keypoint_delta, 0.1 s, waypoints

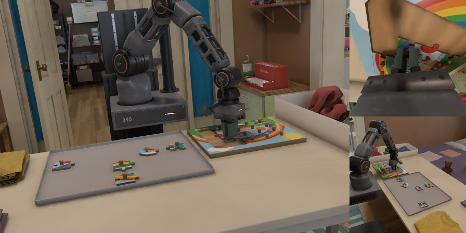R 154 389 1160, -1 100 -2, -67 0 74, 11. Base. Camera 424, -2 26 96, 100 9 0

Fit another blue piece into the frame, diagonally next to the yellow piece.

R500500500511500488489500512 B500500500
